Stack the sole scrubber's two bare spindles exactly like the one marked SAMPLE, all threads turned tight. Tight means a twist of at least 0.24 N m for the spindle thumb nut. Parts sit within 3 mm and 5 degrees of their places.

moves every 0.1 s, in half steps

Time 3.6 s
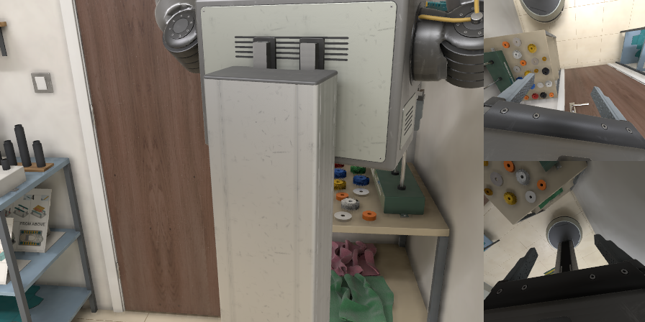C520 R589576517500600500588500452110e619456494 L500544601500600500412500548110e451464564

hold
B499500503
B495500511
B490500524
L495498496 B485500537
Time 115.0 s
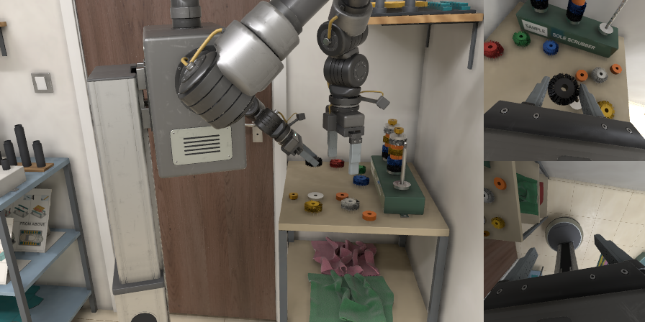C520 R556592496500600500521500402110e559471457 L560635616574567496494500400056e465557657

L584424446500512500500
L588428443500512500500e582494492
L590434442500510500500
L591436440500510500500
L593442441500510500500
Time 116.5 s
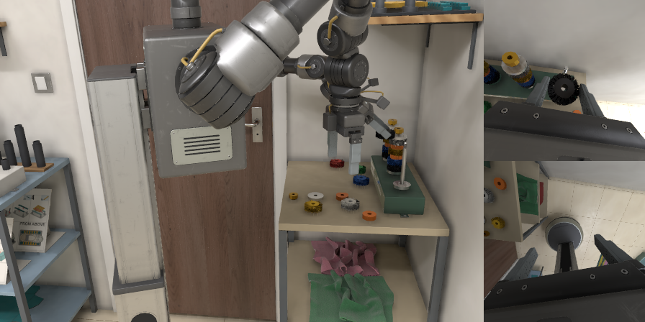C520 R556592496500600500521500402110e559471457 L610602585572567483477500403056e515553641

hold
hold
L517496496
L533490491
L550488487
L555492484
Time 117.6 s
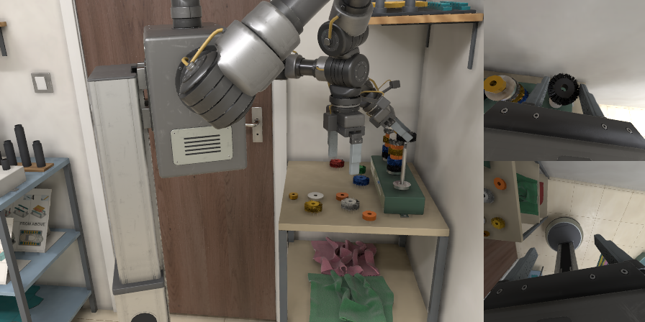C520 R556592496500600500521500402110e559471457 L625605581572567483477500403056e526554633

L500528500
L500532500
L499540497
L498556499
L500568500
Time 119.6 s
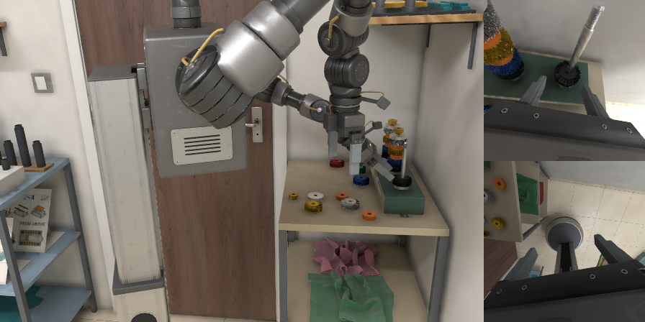C520 R556592496500600500521500402110e559471457 L613636586573567484479500402068e516571634

L412460565500474500500
L426462583500466500500
L444468599500464500500
L467484611500464500500e452472536
L490498618500464500500
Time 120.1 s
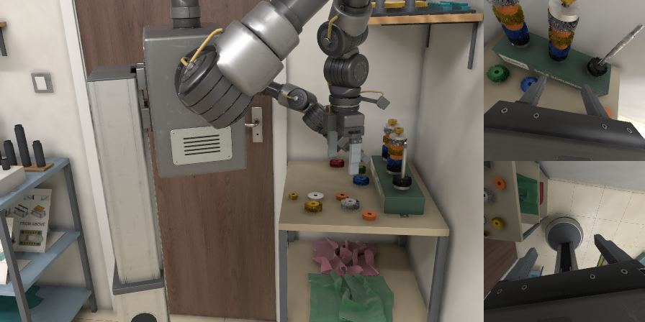C520 R556592496500600500521500402110e559471457 L598629608574567505506500400068e500565646

L514520616500464500500
L526540606500464500500
L529560583500466500500
L527566559500472500500
L518558532500484500500
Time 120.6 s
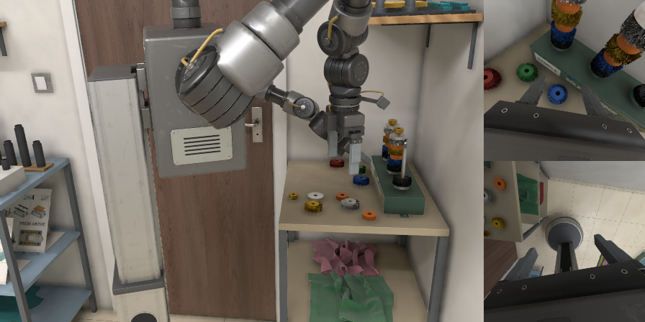C520 R556592496500600500521500402110e559471457 L603639628571567522530500405068e501569644

L510546514
L502528505
L500518500
hold
L501502498500498500500
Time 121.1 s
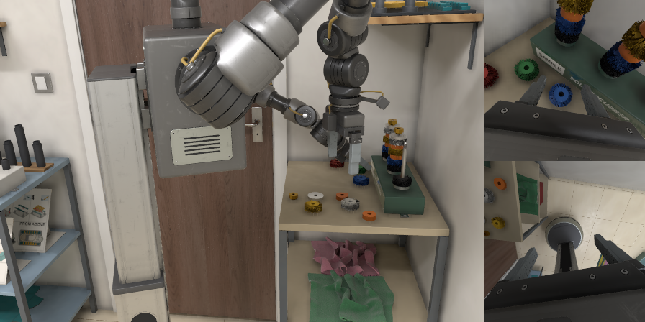C520 R556592496500600500521500402110e559471457 L605646630570567524533500406068e502572642

hold
hold
hold
L500516500
L501536498
L501558498
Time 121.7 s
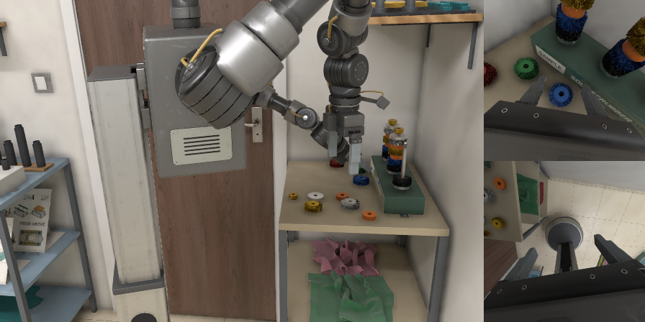C520 R556592496500600500521500402110e559471457 L605649630570567525534500406068e503574640

L503564497
L500558500
L501538498
L498518499
hold
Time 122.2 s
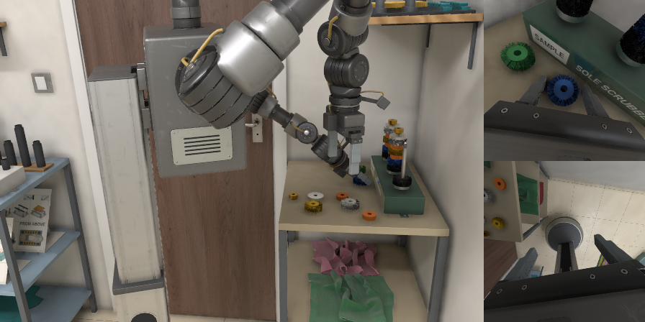C520 R556592496500600500521500402110e559471457 L605660630570567525534500406068e505580636

hold
L500498500500500500479
hold
hold
L500500500
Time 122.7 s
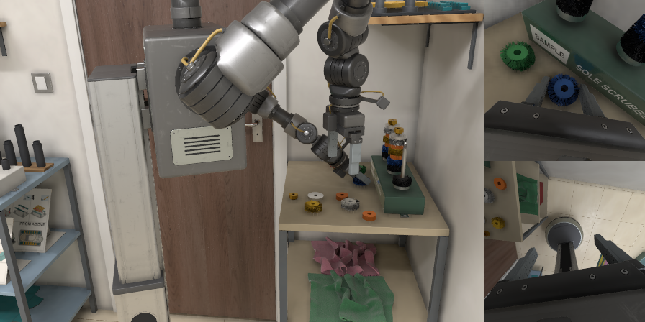C520 R556592496500600500521500402110e559471457 L605660630570567525534500406057e505580636

hold
hold
L500496500
L499480497
L500456496500502500500
L500424483500508500500
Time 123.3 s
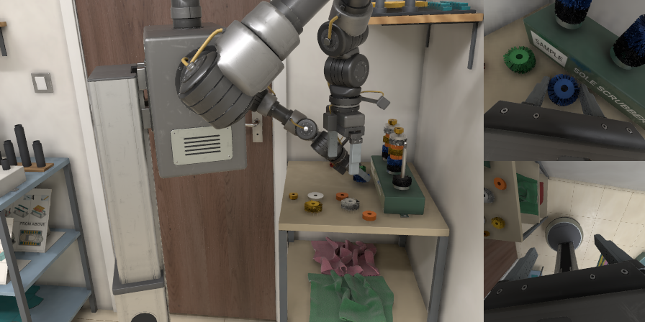C520 R556592496500600500521500402110e559471457 L605657629570567525533500406057e504578637

L502402471500514500500
L502390454500524500500
L503390441500532500500e494438532
L503394429500538500500
L504398420500538500500
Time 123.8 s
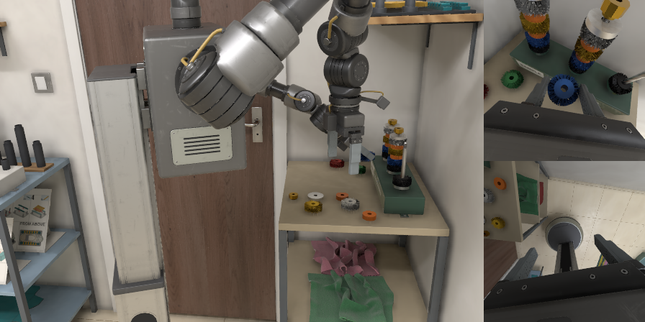C520 R556592496500600500521500402110e559471457 L606630616574567508511500401057e502565645

L505404412500538500500
L505408406499538502500
L507412402499538502500
L509418401500536500500
L515432408500528500500
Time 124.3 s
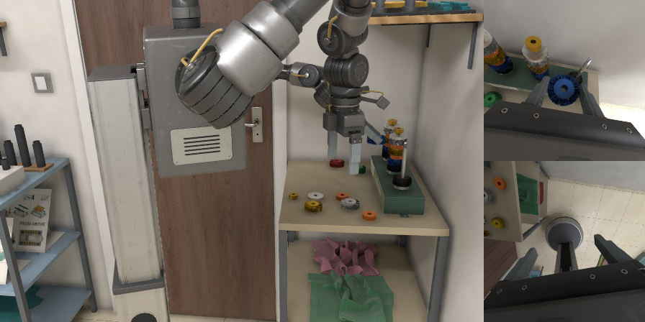C520 R556592496500600500521500402110e559471457 L607609594573567486481501402057e507556645

L516448423500516500500
L515466448
L509482471
L505492487
hold
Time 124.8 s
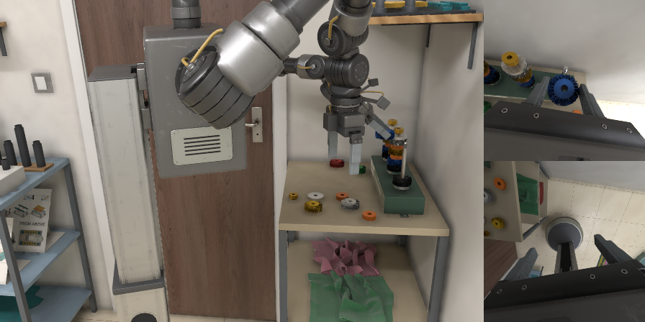C520 R556592496500600500521500402110e559471457 L610603585572567483477500403057e515553642

hold
hold
hold
L517494496
L535490492
L552488485
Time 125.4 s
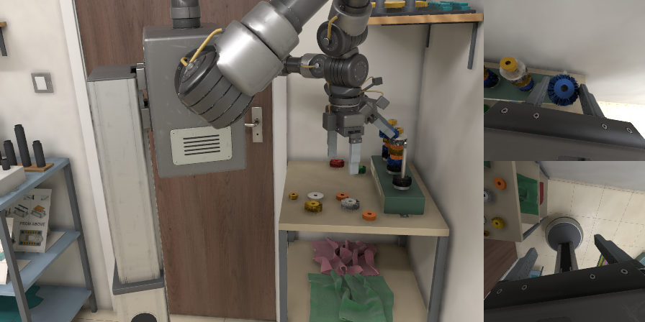C520 R556592496500600500521500402110e559471457 L614601584572567483476500403057e517553640

L559492484
L558504483e543496465
L550518487
L531526492
L514526497
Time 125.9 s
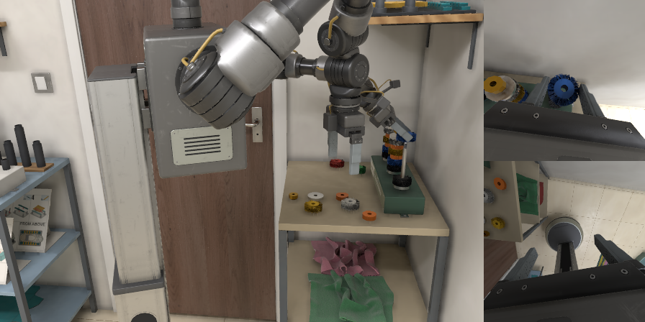C520 R556592496500600500521500402110e559471457 L625604581572567483476500403057e526553633

L502528501
L498532499
L498538499
L500546500
L500566500
